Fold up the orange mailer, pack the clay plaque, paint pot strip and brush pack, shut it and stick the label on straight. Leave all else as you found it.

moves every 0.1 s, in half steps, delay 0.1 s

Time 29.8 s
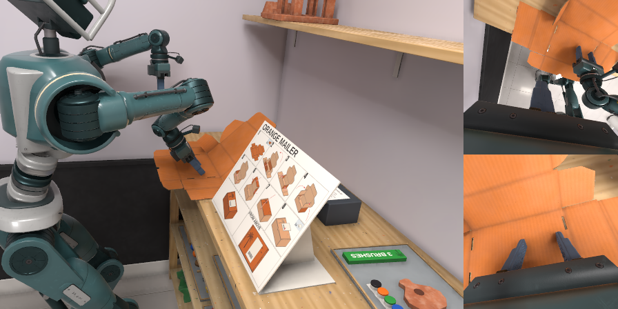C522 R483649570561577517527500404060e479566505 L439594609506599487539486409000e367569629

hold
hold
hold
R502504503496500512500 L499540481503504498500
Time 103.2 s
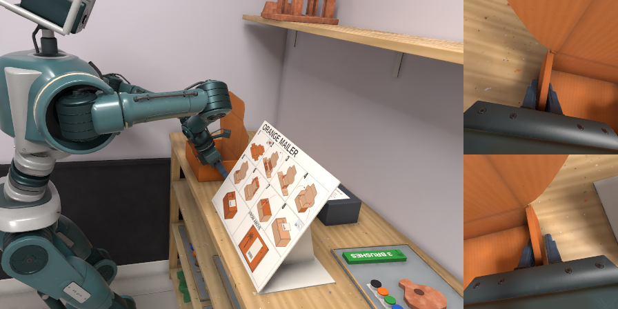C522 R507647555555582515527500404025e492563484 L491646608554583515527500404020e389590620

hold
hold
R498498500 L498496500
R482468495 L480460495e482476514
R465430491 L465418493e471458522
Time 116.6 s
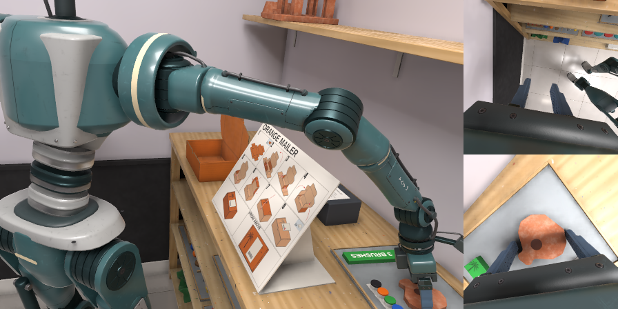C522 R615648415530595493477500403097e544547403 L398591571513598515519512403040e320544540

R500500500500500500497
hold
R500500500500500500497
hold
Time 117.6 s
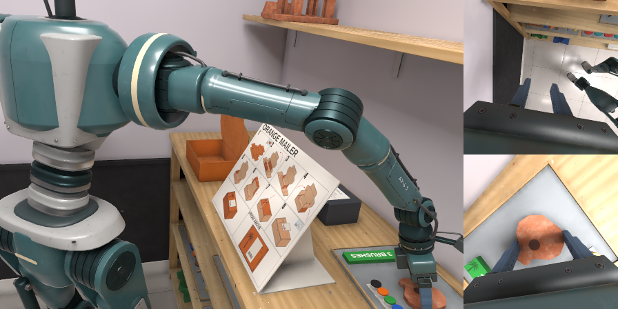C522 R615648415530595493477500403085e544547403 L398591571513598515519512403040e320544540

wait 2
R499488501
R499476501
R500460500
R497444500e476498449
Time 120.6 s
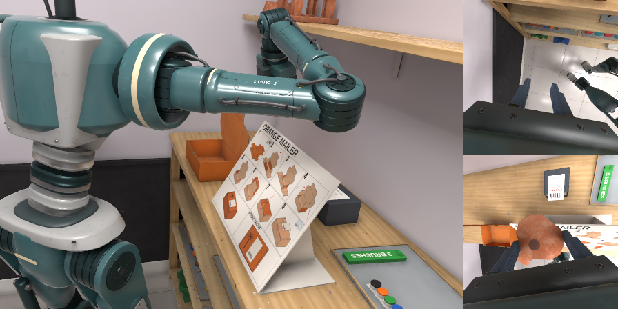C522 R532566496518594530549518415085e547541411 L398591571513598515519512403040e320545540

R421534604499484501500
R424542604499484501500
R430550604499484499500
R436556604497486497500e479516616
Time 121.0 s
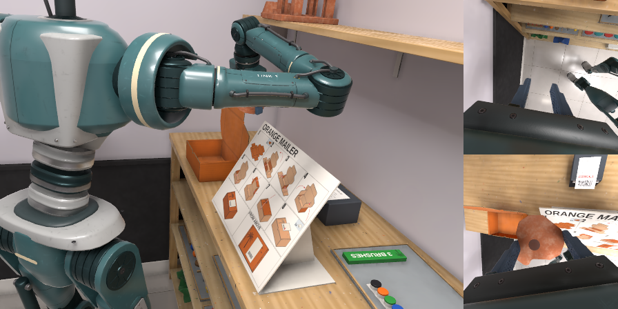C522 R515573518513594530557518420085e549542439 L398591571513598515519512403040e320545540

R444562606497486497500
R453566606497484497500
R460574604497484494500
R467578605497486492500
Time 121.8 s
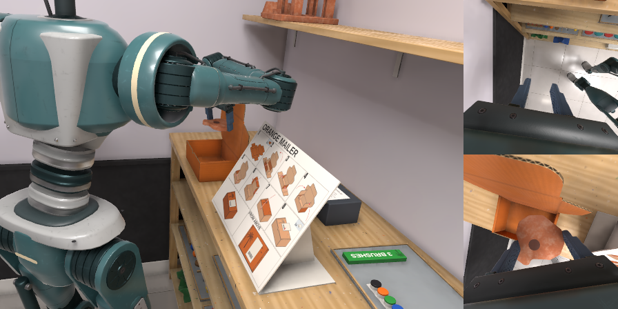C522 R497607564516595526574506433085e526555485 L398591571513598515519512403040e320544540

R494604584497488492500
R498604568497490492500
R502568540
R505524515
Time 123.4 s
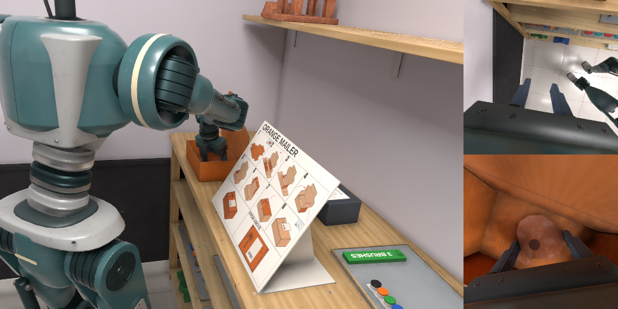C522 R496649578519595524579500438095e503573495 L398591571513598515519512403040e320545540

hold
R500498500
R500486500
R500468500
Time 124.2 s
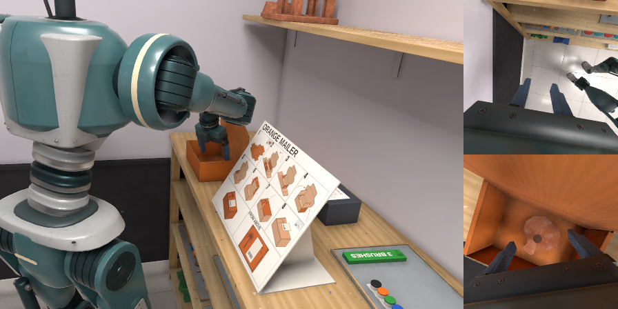C522 R496635578519595524579500438104e508569495 L398591571513598515519512403040e320545540

R499400469500494503500
R504394442499490507497
R510398417499486510500
R512406403499484510497
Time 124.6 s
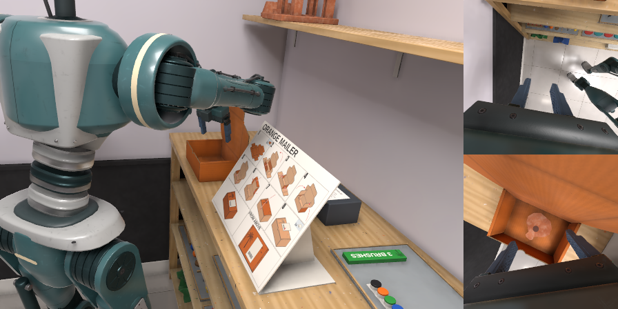C522 R496614570515595526582503442098e519559490 L398591571513598515519512403040e320545540

R515418392500482508500e582466415
R517422389500482508496
R523428386499482510500
R527432384499482510500
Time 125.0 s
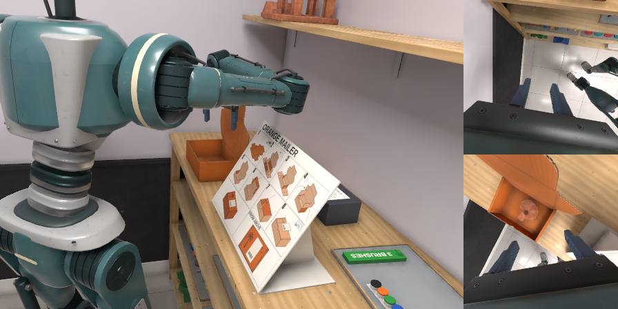C522 R499596547506596528588508453091e536552473 L398591571513598515519512403040e320545540

R531440382499484507500
R534444379500484506496
R540448379500484506500
R542452379499484504500
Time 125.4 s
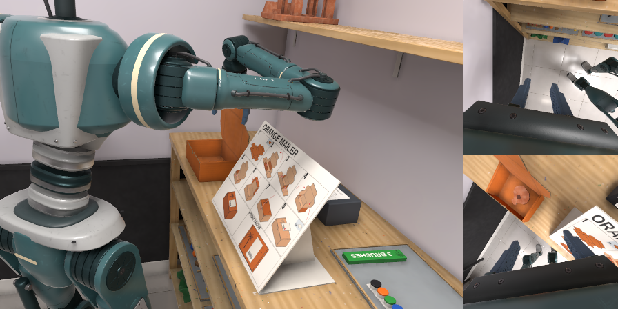C522 R505584523498596529592513464087e547548450 L398591571513598515519512403040e320545540

R547456380499486504500
R551460379497486503496
R555466377497486500500
R557470378497486500500
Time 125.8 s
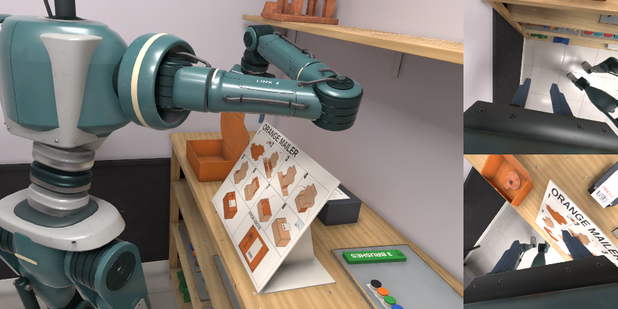C522 R517574494493596528596514475083e547542412 L398591571513598515519512403040e320545540

R559476378497488500500
R562478378494488500497e434492367
R566484377491488498500
R568488378491488498497
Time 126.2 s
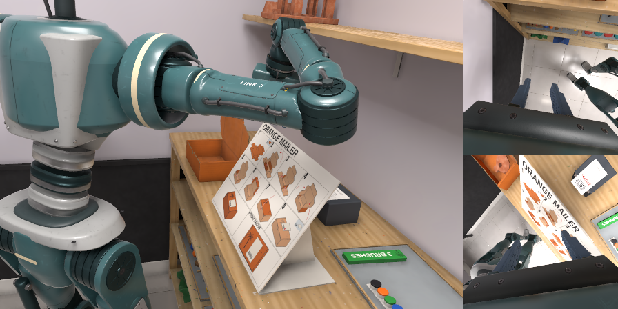C522 R527570472492596525597513482080e537540390 L398591571513598515519512403040e320545540

R569496376488488495500
R572500376486488495497
R575512376481486494500e435476446
R576522377477486493497e440456459
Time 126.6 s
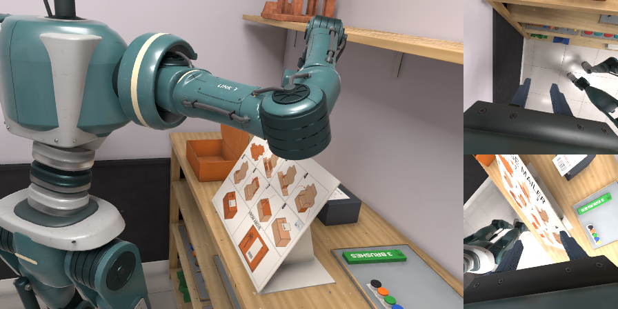C522 R541569446493598516599509489074e522540372 L398591571513598515519512403040e320545540

R578536382473486491500e455460472
R581548387471484490497
R585566401476484491500
R585582415480484492497
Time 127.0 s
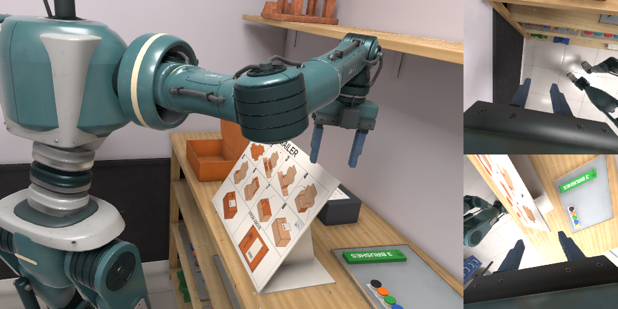C522 R557577422497600498600503499068e513533366 L398591571513598515519512403040e320545540

R585594437488484495500
R584602452497484497497
R585608466506486500500e533524520
R584612476513486501497e539534525
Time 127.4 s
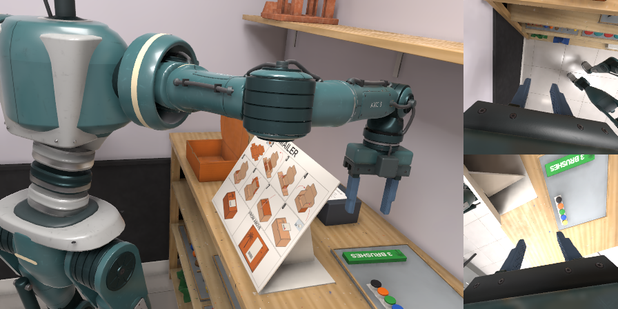C522 R574597410499600492599501510062e515533367 L398591571513598515519512403040e320545540

R581616485518486501500e550538534
R576618494521486500497e552538541
R567622501521488500500e556540551 Le501502499
R554618503517492499497e554540557 Le501504499
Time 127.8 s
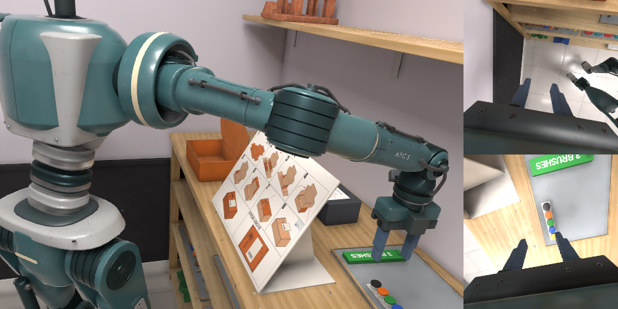C522 R590624408496600508598502521056e527543377 L398592571513598515519512403040e320545540

R534574501510496498500
R515528498503498497497
hold
hold
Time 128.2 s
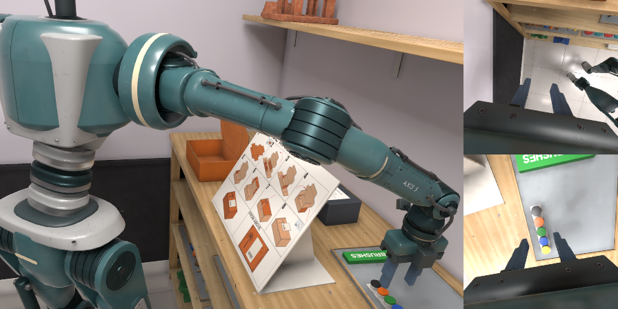C522 R594634408497599512597500523050e532546382 L398591571513598515519512403040e320545540

hold
hold
R501500499
hold
hold
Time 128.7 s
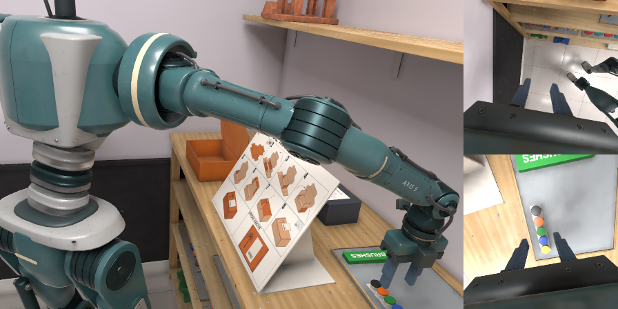C522 R595634408497599512597500523050e532546382 L398591571513598515519512403040e320545540

hold
R500520497
R498542496
R500552497
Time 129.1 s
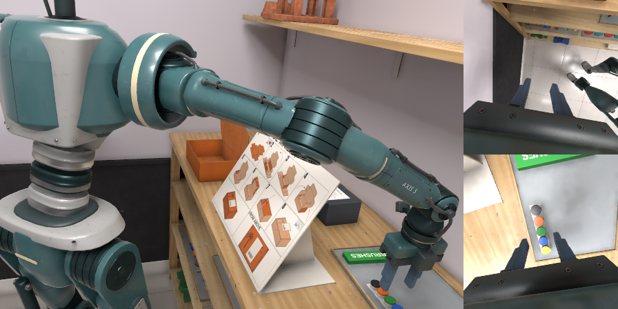C522 R595637408497599512597500523050e532546383 L398591571513598515519512403040e320545540

R499550501
R499540504500502500500
R500530503e517498526
R500516500e514498518
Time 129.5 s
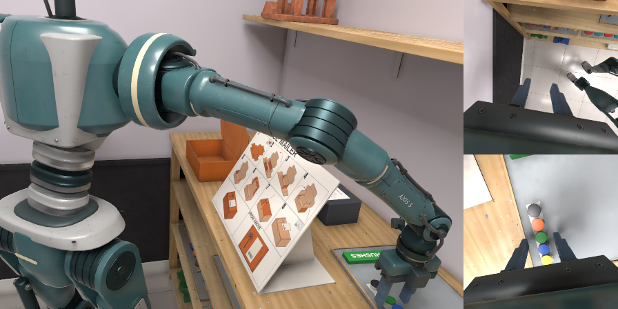C522 R594646408497599512597500523050e536548388 L398591571513598515519512403040e320545540

R500506497e505496507
hold
R499500501500500500497
hold
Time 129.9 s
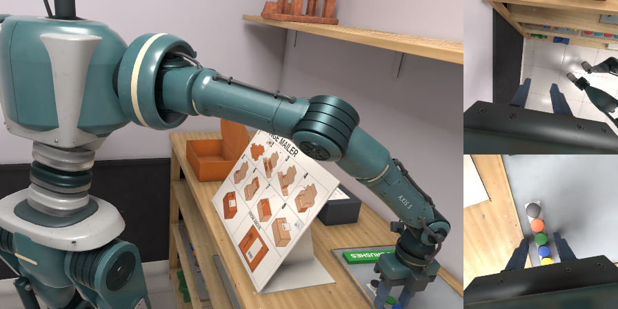C522 R594648408497599512597500523050e538547390 L398591571513598515519512403040e320545540

R500500500500500500497
hold
R500500500500500500497
R500500500
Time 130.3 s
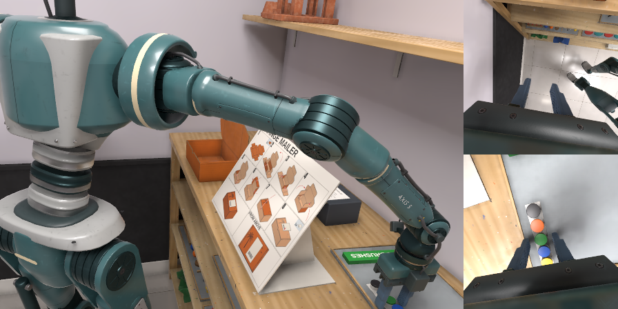C522 R594648408497599512597500523042e538547390 L398591571513598515519512403040e320545540

R500500500500500500497
hold
R500500500500500500497
hold
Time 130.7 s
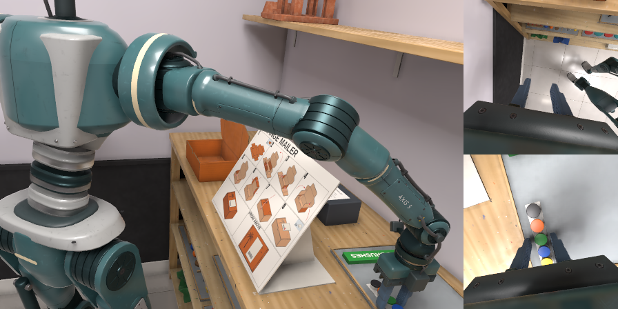C522 R594648408497599512597500523036e538547390 L398591571513598515519512403040e320545540

R500500500500500500497
hold
R500500500500500500497
hold
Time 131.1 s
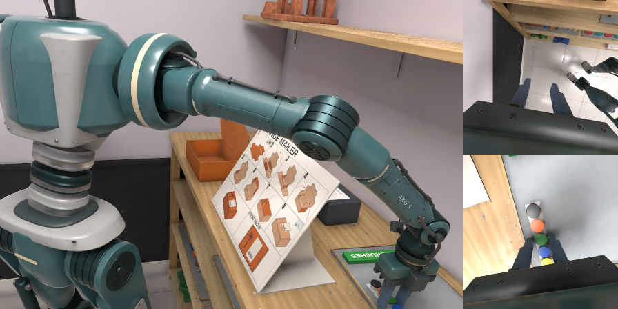C522 R594648408497599512597500522030e538547390 L398591571513598515519512403040e320545540

R500500500500500500497
hold
R500500500500500500497
hold
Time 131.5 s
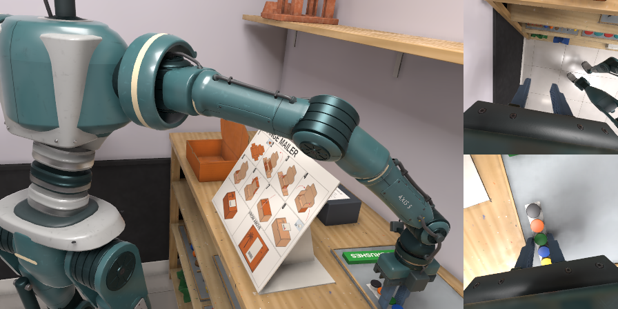C522 R594648408497599512597500522024e538547390 L398591571513598515519512403040e320545540

R500500500500500500497
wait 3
R500490500
R500476500
R499460499
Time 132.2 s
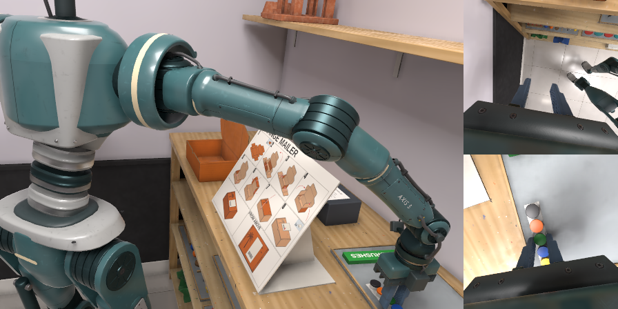C522 R594647408497599512597500523023e537547390 L398591571513598515519512403040e320545540

R499446501
R492416506501498496500
R485386513502498489500
R477370522503498481500
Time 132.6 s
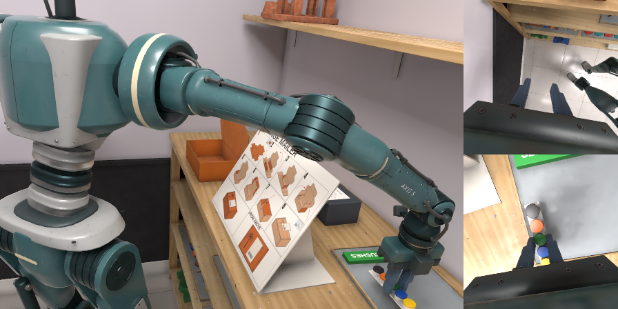C522 R594635409498599512597499523023e532544382 L398591571513598515519512403040e320545540

R470372533506498478500
R465380547508498480500e443478453
R460388559508498483500
R455394573509498487500
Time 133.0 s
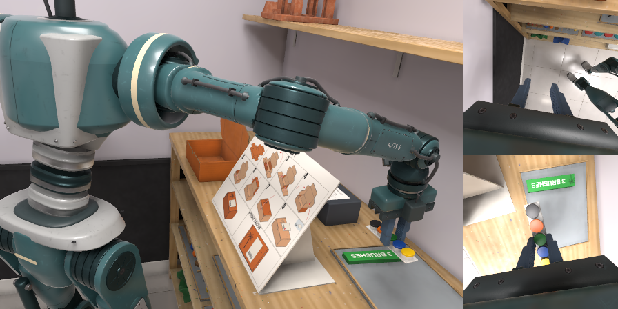C522 R588609415512598515596484524023e519538369 L398591571513598515519512403040e320545540

R451402580511498491500
R448412590513498495500
R444422598513496498500
R441432603510496501500e526502519
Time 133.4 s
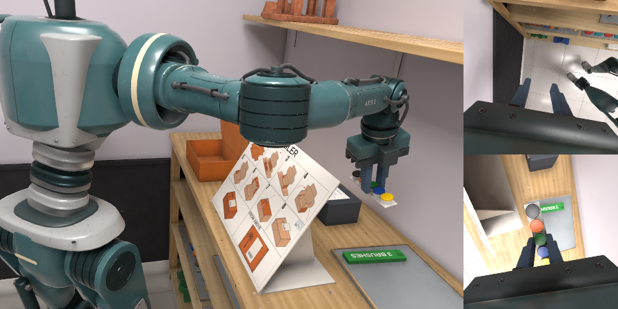C522 R578588431520595522594474523023e514534366 L398591571513598515519512403040e320545540

R438442606509498502500e538506527
R431452608510498504500e544510532
R426460608509498505500
R423472608506498505500
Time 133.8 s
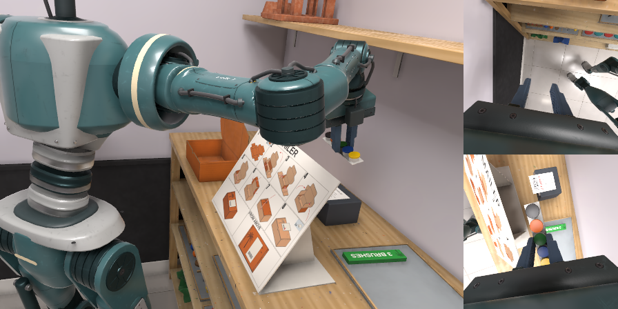C522 R565575453520594529594473523023e521535371 L398591571513598515519512403040e320545540

R419482607503498506500
R416490604502498507500
R413498602502498507500
R411506600499498507500
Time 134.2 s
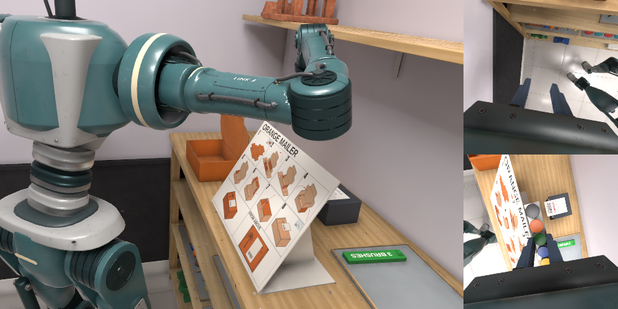C522 R549570475516593532594476524023e534537385 L398591571513598515519512403040e320545540

R411512600499500507500
R413520602497500506500
R414524600497498506500e535532646
R414530600496498507500
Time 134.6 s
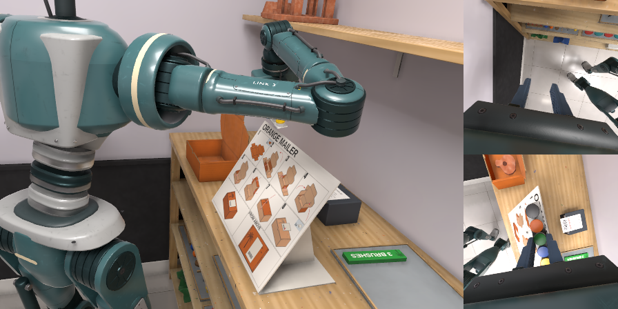C522 R530573497511594531595481524023e547544412 L398591571513598515519512403040e320545540

R417534600495498506500
R423542600495498506500
R427546601495498506500
R433552604493500507500
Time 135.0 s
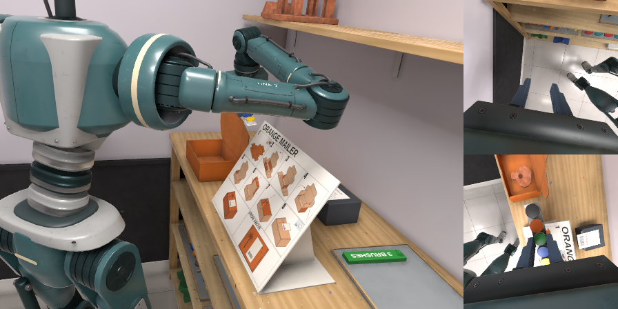C522 R513580518507596527595486526023e548550443 L398591571513598515519512403040e320545540

R440558605492500506500
R448564607493498505500
R455566605493498505500e445520593
R464572605493498505500
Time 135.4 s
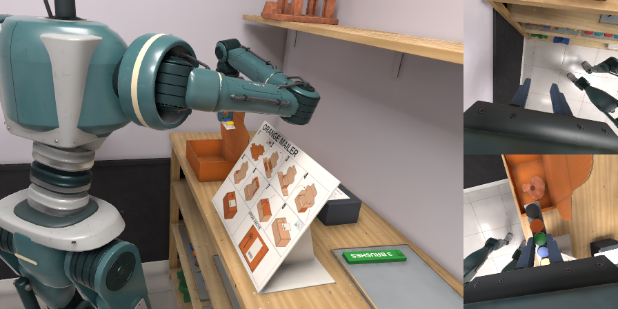C522 R500592540502598521596492527023e539556467 L398591571513598515519512403040e320545540

R471576606495498506500
R477582603495498506500
R482588597493498505500
R489596587494498503500
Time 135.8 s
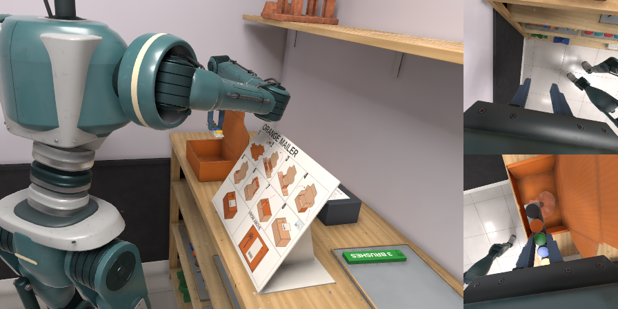C522 R493607561498599516596497529023e525561485 L398591571513598515519512403040e320545540

R495600571496500502500
R499568543499500501500
R504528517
hold
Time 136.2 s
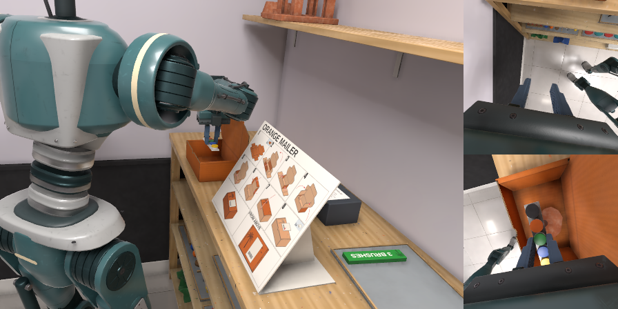C522 R491626576497599511596500529023e507566496 L398591571513598515519512403040e320545540

hold
hold
R500500500
R500514500
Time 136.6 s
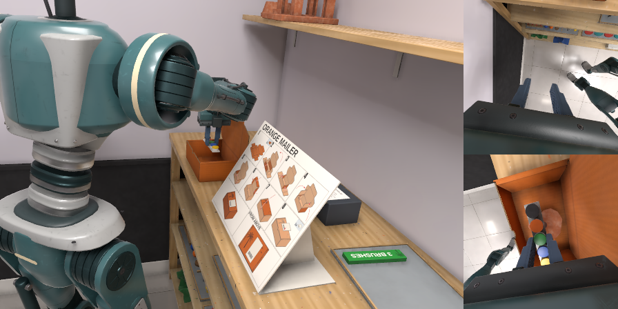C522 R492626576497599512596500529023e507566496 L398591571513598515519512403040e320545540

R500544500
R499570501
R499580501
R501572501
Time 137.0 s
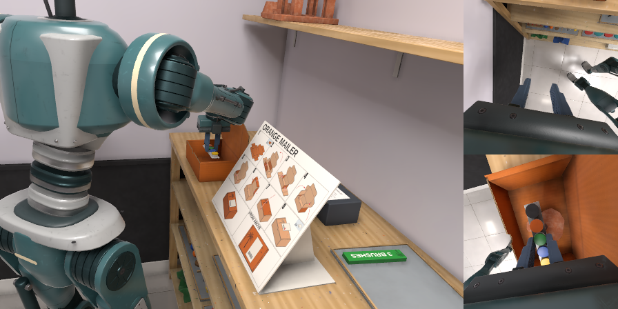C522 R492634576496599511596500529023e505569496 L398591571513598515519512403040e320545540

R500552500
R500530500500500500515
hold
hold
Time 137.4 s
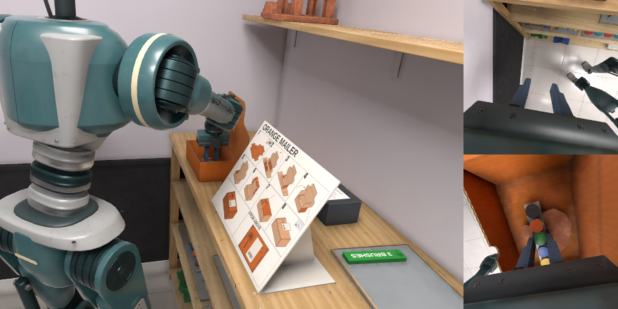C522 R492646576496599511596500529028e499573497 L398591571513598515519512403040e320545540

hold
R500494500
R500480500
R500460500e527480494
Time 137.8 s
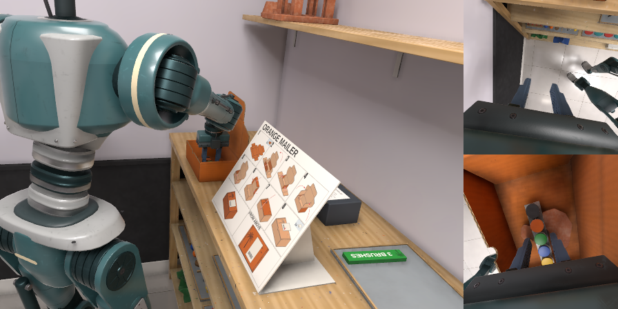C522 R492646576496599511596500529038e499573497 L398591571513598515519512403040e320545540

R499440499
R497428497
R494422497
R498414493500502500503
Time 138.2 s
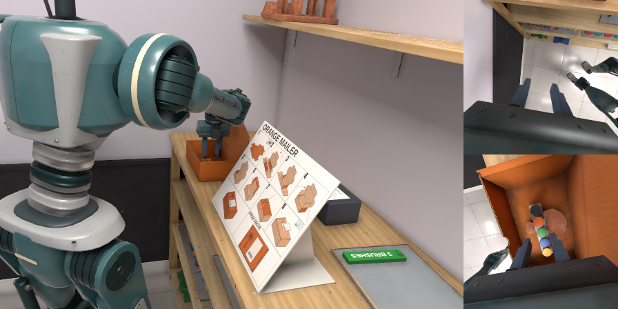C522 R491634576497599512596500529038e505569496 L398591571513598515519512403040e320545540

R509396478500508497500
R520382464501514496500
R527380452500520494500e562450470
R534386445500522494504e559450467
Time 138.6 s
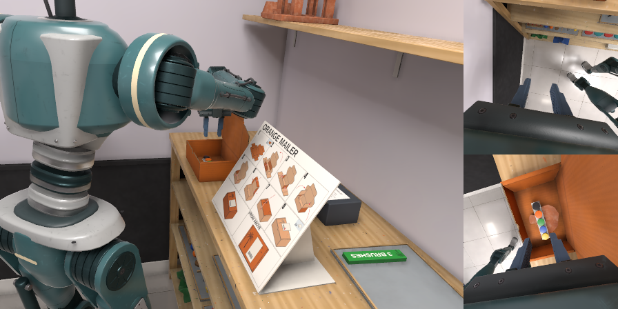C522 R493613572499599513597498524038e515562493 L398591571513598515519512403040e320545540

R540388439501524493500e558454460
R544394434502526491500e553456459
R549398431502528491500
R556404427504530493503e553450445
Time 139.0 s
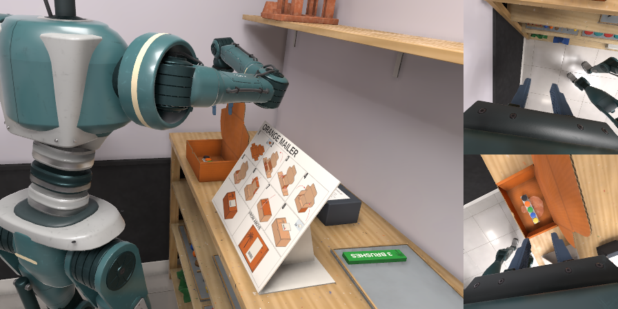C522 R500590560506599514599492507042e527552485 L398591571513598515519512403040e320545540

R563410422507530493500e556436432 Le501498501
R571424416508532491500e556438418
R581442414511534491500e552456407
R589464411512534492503
